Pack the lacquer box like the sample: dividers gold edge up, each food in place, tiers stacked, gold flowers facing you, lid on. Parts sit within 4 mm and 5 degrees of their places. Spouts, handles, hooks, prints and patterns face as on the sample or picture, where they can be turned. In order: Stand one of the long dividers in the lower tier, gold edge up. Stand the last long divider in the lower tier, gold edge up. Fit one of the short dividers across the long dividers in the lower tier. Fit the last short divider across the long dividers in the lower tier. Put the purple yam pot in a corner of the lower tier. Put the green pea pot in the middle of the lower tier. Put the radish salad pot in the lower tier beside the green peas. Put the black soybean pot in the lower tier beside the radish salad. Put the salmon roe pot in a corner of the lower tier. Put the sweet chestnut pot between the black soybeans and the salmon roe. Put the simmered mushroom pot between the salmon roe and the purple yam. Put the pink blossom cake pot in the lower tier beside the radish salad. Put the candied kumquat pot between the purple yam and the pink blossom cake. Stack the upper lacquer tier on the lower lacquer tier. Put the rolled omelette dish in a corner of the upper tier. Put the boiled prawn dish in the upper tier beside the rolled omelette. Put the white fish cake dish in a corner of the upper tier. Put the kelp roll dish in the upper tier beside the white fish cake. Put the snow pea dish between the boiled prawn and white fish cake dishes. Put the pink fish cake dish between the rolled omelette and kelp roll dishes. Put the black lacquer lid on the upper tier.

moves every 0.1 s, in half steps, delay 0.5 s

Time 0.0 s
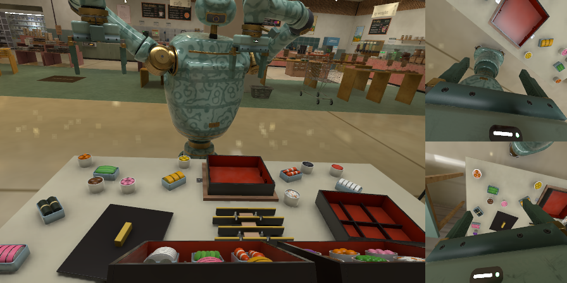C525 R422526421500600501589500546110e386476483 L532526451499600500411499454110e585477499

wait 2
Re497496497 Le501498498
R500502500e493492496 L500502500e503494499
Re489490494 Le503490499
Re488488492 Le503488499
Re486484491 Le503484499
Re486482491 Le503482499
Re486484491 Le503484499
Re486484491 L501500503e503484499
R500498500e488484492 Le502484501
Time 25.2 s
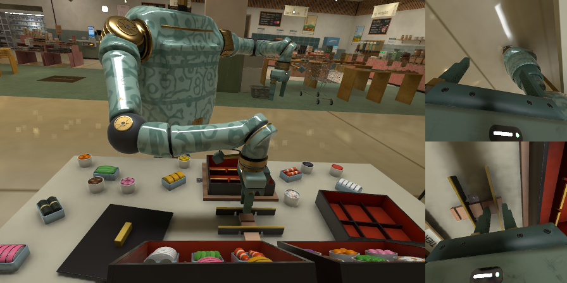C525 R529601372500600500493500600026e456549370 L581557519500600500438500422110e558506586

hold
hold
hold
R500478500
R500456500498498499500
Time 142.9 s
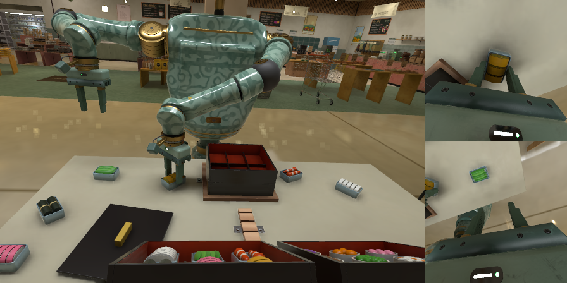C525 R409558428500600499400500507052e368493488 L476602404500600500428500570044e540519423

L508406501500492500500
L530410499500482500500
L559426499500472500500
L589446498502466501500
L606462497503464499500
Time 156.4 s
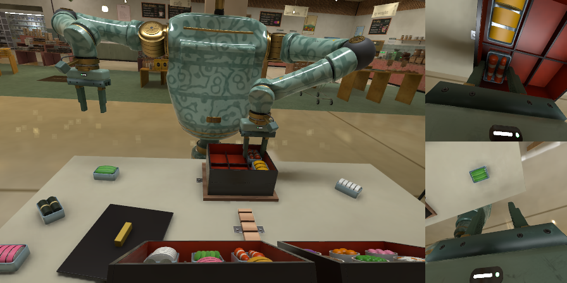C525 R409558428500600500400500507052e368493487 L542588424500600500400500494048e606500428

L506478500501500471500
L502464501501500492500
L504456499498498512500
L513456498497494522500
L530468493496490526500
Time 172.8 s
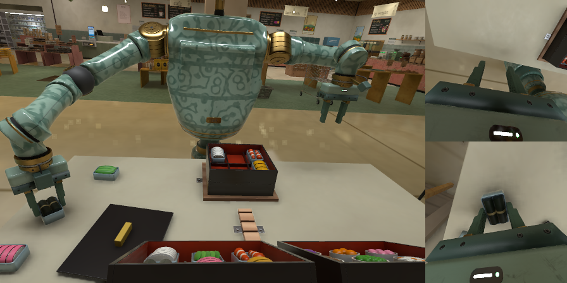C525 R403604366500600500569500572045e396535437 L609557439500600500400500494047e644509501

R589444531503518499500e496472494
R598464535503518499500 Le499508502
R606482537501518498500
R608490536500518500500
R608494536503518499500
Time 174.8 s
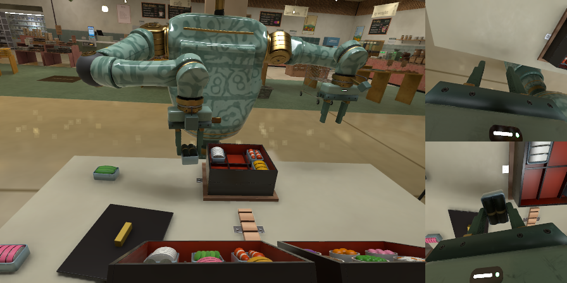C525 R491573395499600500598501521045e422521416 L608558439500600500400500494047e644509501

R504526501
hold
R499498502500500500500
hold
hold
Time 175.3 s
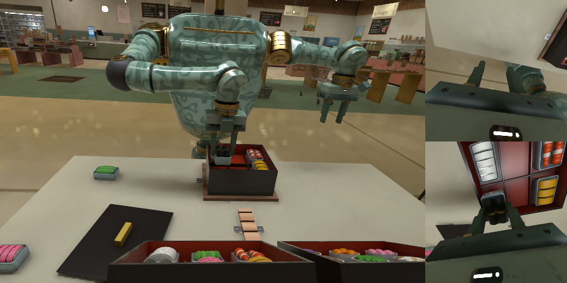C525 R513577402499600500600501507045e442523413 L609558439500600500400500494047e644509501

R497502497
R493508496
R495516496500498500500
R498520499
R499522502500500500500
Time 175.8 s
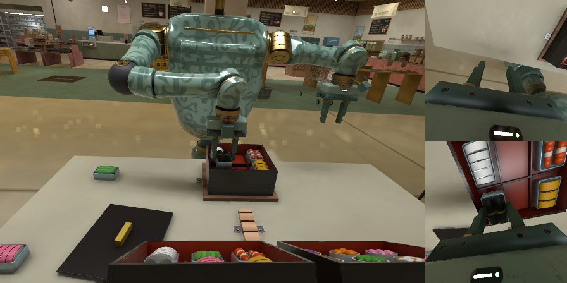C525 R514581402500600500600500506045e442526414 L609558439500600500400500494047e644509501

R499522502
R500520500
R500518500
R500512500
R499506502
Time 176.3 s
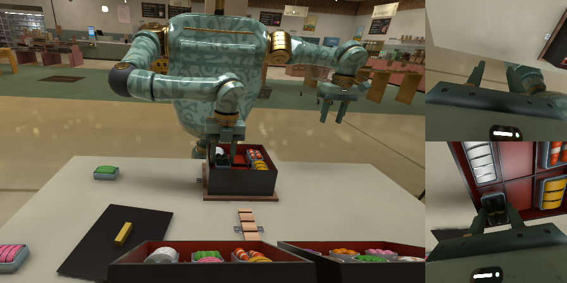C525 R513584401500600500600500507045e442528414 L608558439500600500400500494047e644509501

hold
hold
R500498500
hold
hold
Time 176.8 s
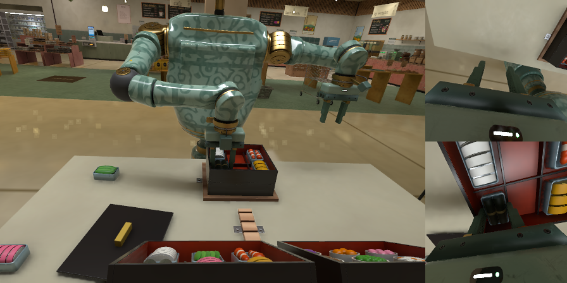C525 R513589401500600500600500507045e442531415 L608557439500600500400500494047e644509501

hold
R499500502500500500503
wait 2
R500496500498500512500
R499494502498500527500
R499490502498500537500
R497488501498500539500
R496488501498500539500
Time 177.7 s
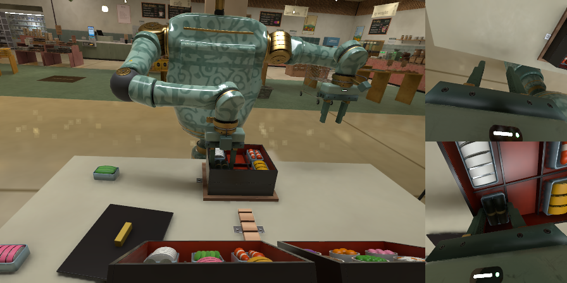C525 R513589401500600500600500507048e442531415 L608558439500600500400500494047e644509501

R493488502498500539500
R496474501
R500456500500500500500
R493448502504494482500
R482450503506488475500e431490486
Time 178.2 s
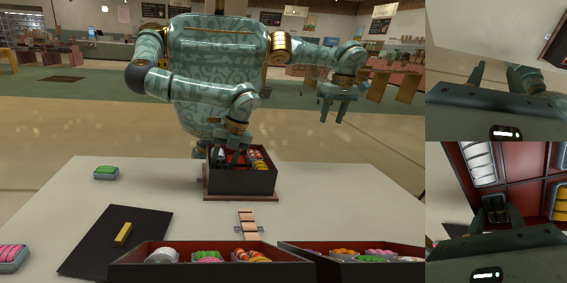C525 R513587401473596498596527506048e458522413 L609558439500600500400500494047e644509501

R467466504507482473500e410512491
R452484505507476473512
R441498506507474473500
R441504506507472473500
R439508505504472476500
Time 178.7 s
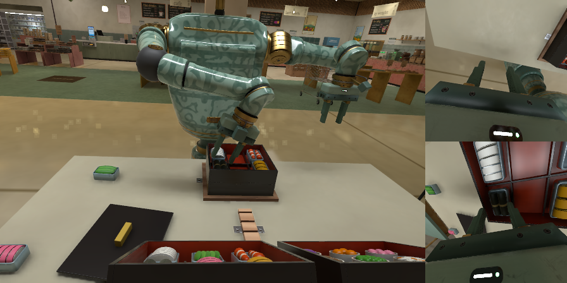C525 R512579401465594497593535508048e460514412 L609558439500600500400500494047e644509501

R435510506502470482500
R426512507501468490500e413536541
R415514510501464496500e418530544
R408516510500462500500
R406516509499460502500
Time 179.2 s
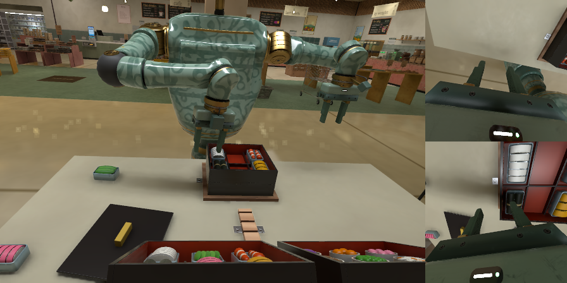C525 R500575403490600499595509530060e433521413 L608558439500600500400500494047e644509501

R409516508499460502500
R409516508499460502500
R409514508500460500500
R406514509499460502500
R408516510499460502500
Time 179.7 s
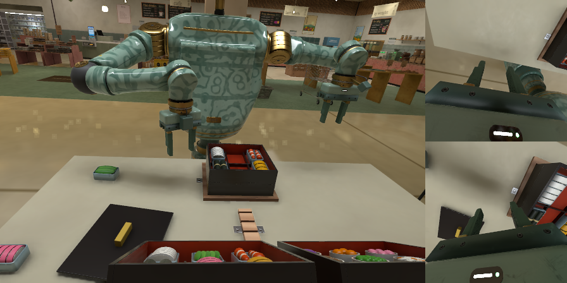C525 R479578405501600500581500558060e409530425 L608558439500600500400500494047e644509501

R408516510501460503500e446492566
R409516508501460503500
R409518508499460502500
R411526508500460500500
R417534508500462500500
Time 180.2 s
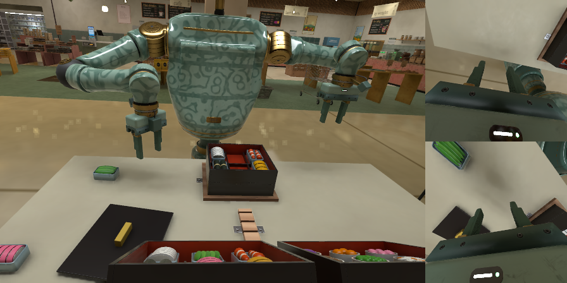C525 R452583407500600500552500586060e387530444 L608558439500600500400500494047e644509501

R435538506500466500500
R459540503499472502500
R480530502497482501500
R494512500
hold
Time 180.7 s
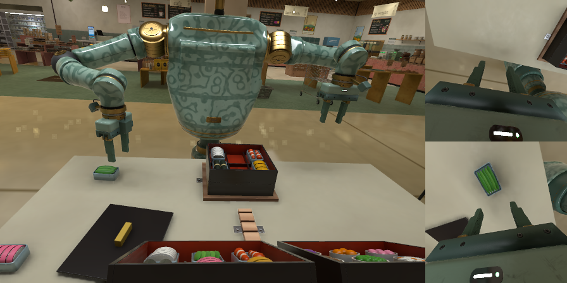C525 R431588409500600500521500598060e377526458 L608558439500600500400500494047e644509501

hold
hold
hold
R499514502
R497526501
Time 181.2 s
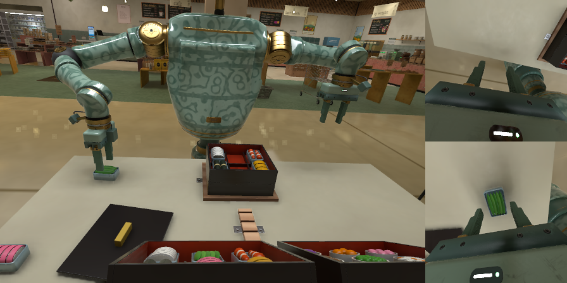C525 R420596410500600500500500600060e374524464 L608558439500600500400500494047e644509501

R498532499
R500530500500500500492
R499522502
R499510502
R500504500
hold
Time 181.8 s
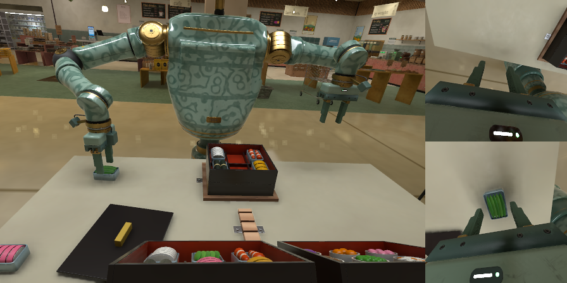C525 R420599410500600500501500600060e375525464 L608558439500600500400500494047e644509501

hold
R500498500500500500491
hold
hold
hold
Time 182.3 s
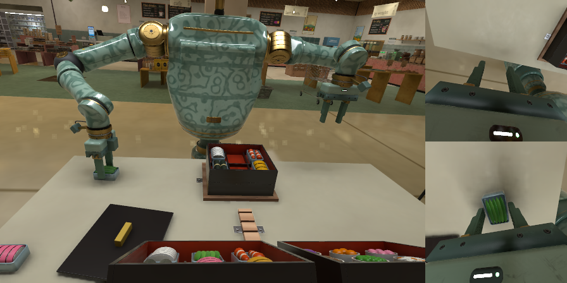C525 R420604410500600500501500600052e375528464 L608557439500600500400500494047e644509501

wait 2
R501476503500496500500
R504448501500488500500
R512422502500476500500
R524410504502466501500
R544414506502462501500
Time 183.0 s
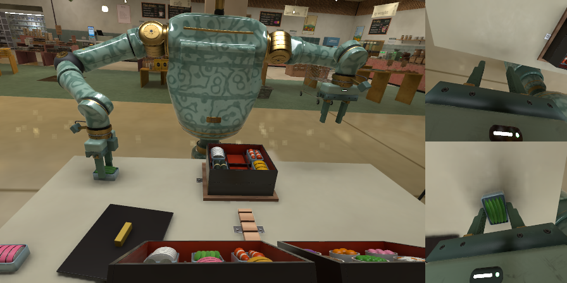C525 R420604410500600500501500600044e375528464 L608558439500600500400500494047e644509501

R565426509500462500500
R582444513500462500500
R592462514500460500500
R599478512500460500500
R601490513502462501500
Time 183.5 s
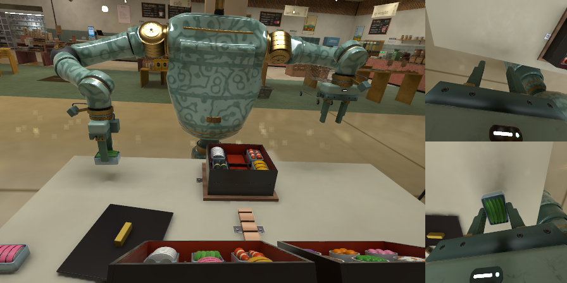C525 R424587411500600500481500598044e374522463 L608557439500600500400500494047e644509501

R603494513502462501500
R603494513501462498500
R603494513501462498500
R601494513500462500500
R603494513500462500500e591518442
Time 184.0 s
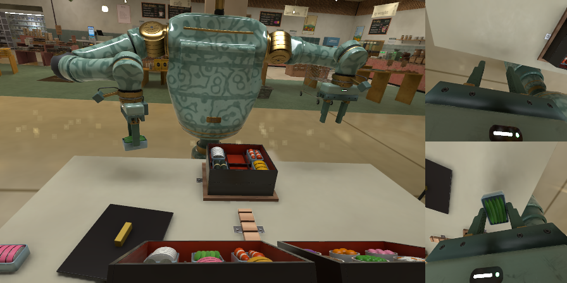C525 R447575413500600500448500585044e382526449 L608558439500600500400500494047e644509501

R601494514501462498500e594518451
R601492514501462498500e596512458
R603492513501462498500
R603492513499462497500
R601496514499462497500
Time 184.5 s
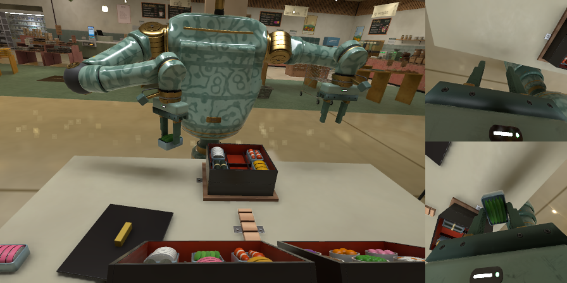C525 R475574417499600500421499561044e402532430 L608557439500600500400500494047e644509501

R601496513499462497500e604512490
R599502512501462498500e602518502
R593512512501464498500e594526514
R579524509498468499500e579534522
R548536508499478497500
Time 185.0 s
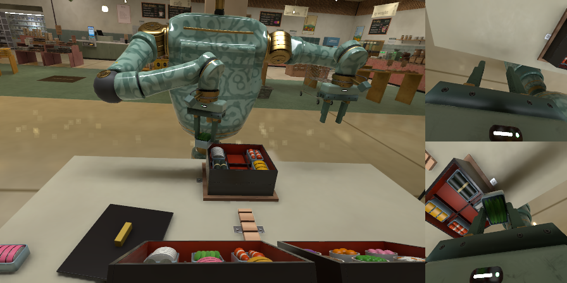C525 R502573420499600500405499530044e429534419 L609558439500600500400500494047e644509501

R520540503501486498500
R504526499
R500510500
hold
hold
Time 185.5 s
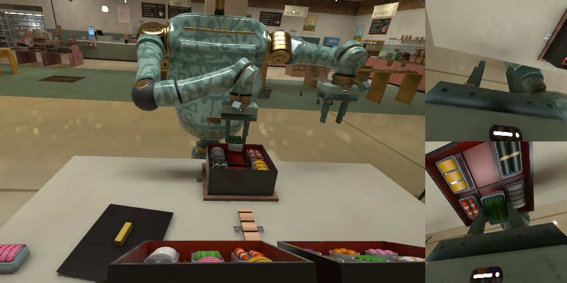C525 R526576423499600500400499498044e455539419 L609558439500600500400500494047e644509501

R497502503
R496506505498498499500
R497514503
R499520502500500500500
R499524502
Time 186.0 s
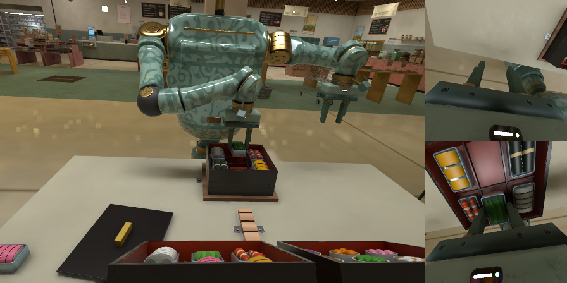C525 R527581423500600500400500494044e457544423 L609558439500600500400500494047e644510501

R500522500
R498520499
R500516500
R499512502
R499506502
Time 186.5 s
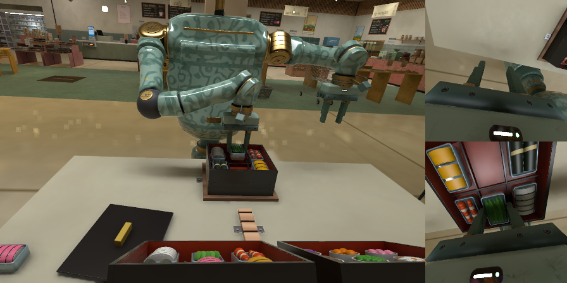C525 R527584424500600500400500493044e457547424 L609558439500600500400500494047e644510501

hold
hold
R500498500
hold
hold
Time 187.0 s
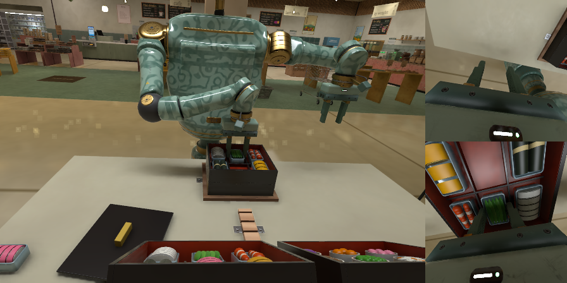C525 R527589424500600500400500493045e456550427 L609558439500600500400500494047e644510501

hold
R499500502500500500508
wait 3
R500494500
R500480500
R500462500
R499446502
R499442502
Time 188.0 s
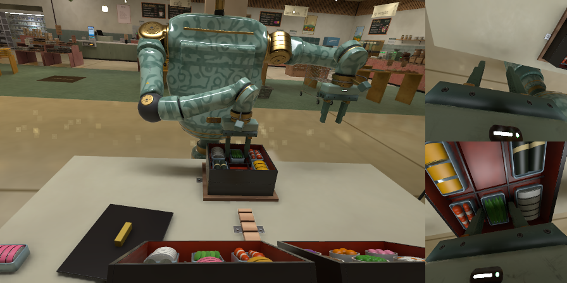C525 R527589424500600500400500493052e456551427 L609558439500600500400500494047e644510501

R499450502
R500466500
R500484500
hold
hold
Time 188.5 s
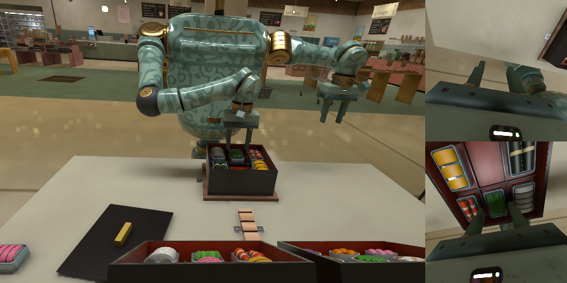C525 R527580424500600500400500493052e456544423 L609558439500600500400500494047e644510501

hold
B503494506
B510482519
B517469535
B523459545
B525455549
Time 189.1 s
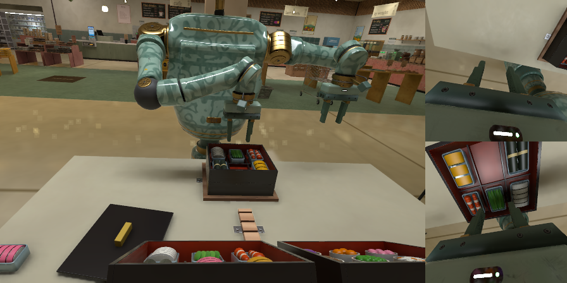C525 R527574424500600500400500494052e457537419 L608558439500600500400500494047e644510501

B524456548
B520464540
R501498503 B514476527
hold
hold
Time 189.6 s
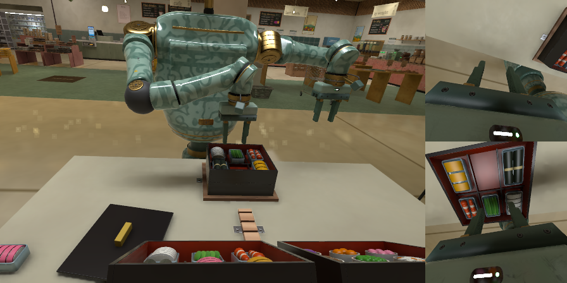C525 R521574417500600500402500481052e452537403 L600557442500600500402500482047e627510508

hold
hold
hold
hold
hold
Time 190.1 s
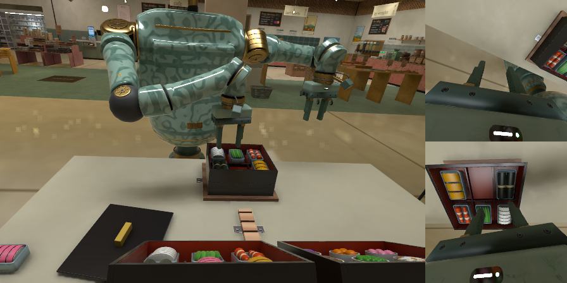C525 R518574411500600500404500473052e451537392 L595557443500600500404500474047e616510512

hold
hold
R496500499500502500507
R481502487500508500500
R462504475500516500500
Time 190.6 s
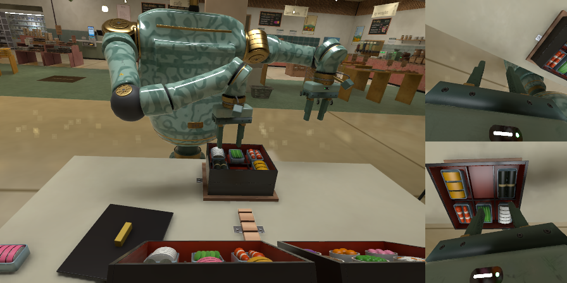C525 R518574412500600500404500473052e451537393 L595558444500600500404500474047e617510512

R439506456500526500500
R421508444500532500500e413504482
R413510439500536500500e403506487
R412510441500536500500e403504493
R412510441499538502500e405500500
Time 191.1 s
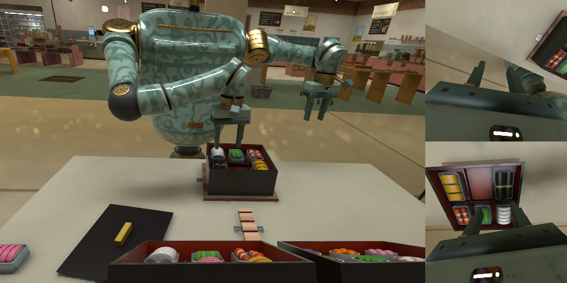C525 R516574410500600500403500477059e449537392 L595558444500600500404500474047e617510512

R412510441499538502500e408500505
R413510439500536500500e412498511
R411512439500536500500e415498516
R413510439499538502500e420496520
R413510439499538502500
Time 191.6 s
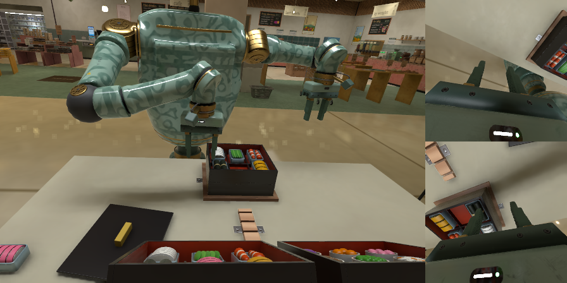C525 R495577395501600500400501508059e427538388 L595558444500600500404500474047e617510512

R413510439500536500500
R413510439500536500500
R415510440500536500500
R413510439499538502500
R412508441499538502500
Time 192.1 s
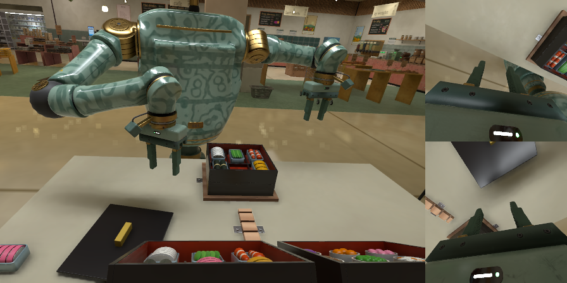C525 R471580379500600500409500541059e403538392 L595557444500600500404500474047e617510512

R412508441500536500500e465494522
R413510439500536500500
R415510440500536500500
R415510440497538501500
R413510439497538501500
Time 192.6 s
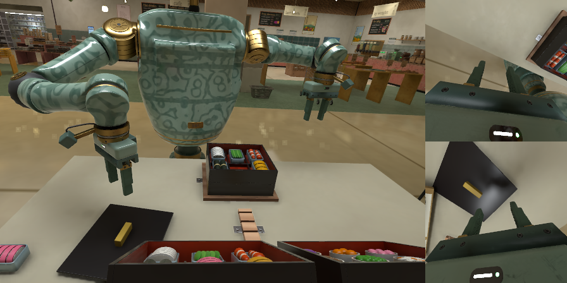C525 R446583361500600500431500572059e384534399 L595558444500600500404500474047e617510512

R413512439500536500500
R415514440500536500500
R421524444500536500500
R430532451497534501500
R453536465497526501500
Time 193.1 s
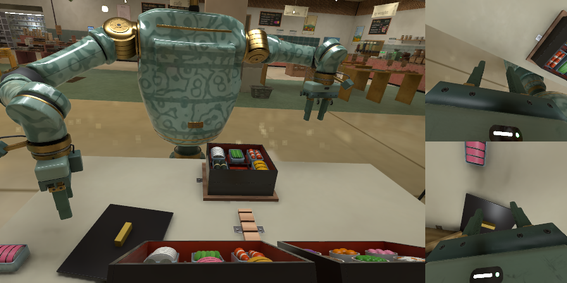C525 R425586347500600500456500590059e379533403 L595558444500600500404500474047e617509512

R475534481497518501500
R490522492
R499508497500504500500
hold
hold
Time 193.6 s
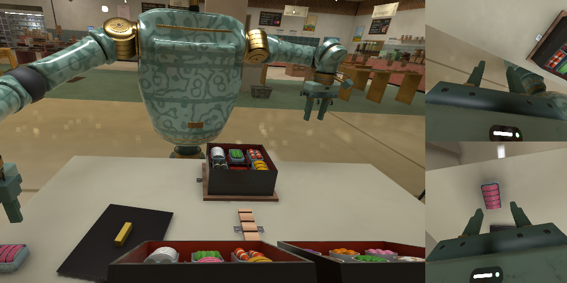C525 R403592333500600500487500599059e380532401 L595558444500600500404500474047e617509512

hold
hold
R502512501
R503526499
R503532499
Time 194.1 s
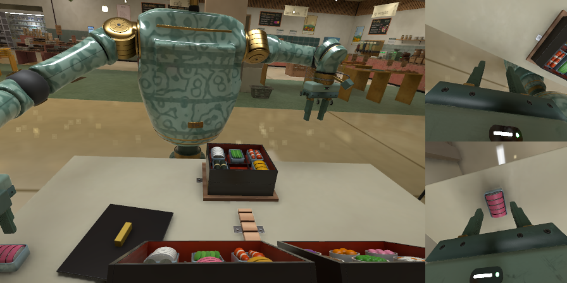C525 R401596331500600500493500600059e382534400 L595558444500600500404500474047e617509512

R500528500499498502492
R501520503
R499512502
hold
hold
R500498500498502499491
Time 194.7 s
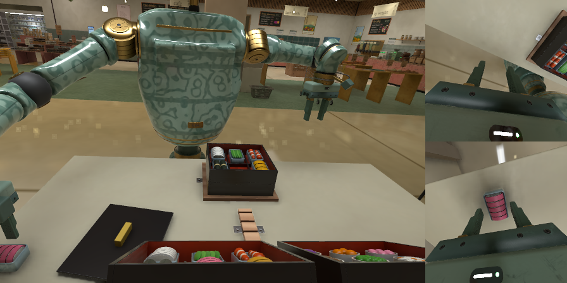C525 R402601331500600501493500600059e385536400 L595558444500600500404500474047e617509512

hold
R500498500500500500500
hold
hold
hold
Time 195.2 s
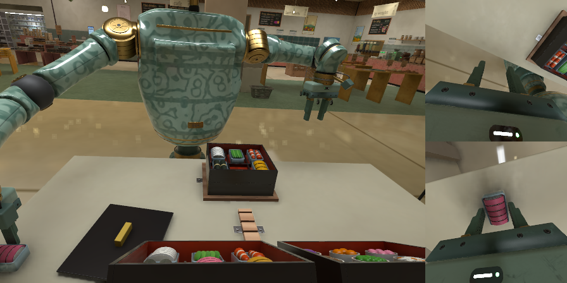C525 R402603331500600500492500600051e385537400 L595558444500600500404500474047e617509512

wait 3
R501472503500496500500
R503444503500490500500
R512418508500480500500
R526402517500474500500
R547406528500470500500
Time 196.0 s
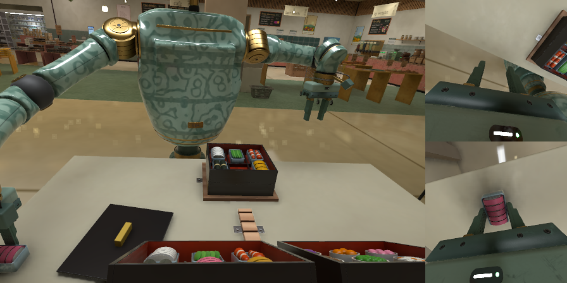C525 R402603331500600500493500600045e385537400 L595558444500600500404500474047e617509512

R566422541500468500500
R584446551502466501500
R594468554503468499500
R599484556503468499500
R603492559502468501500
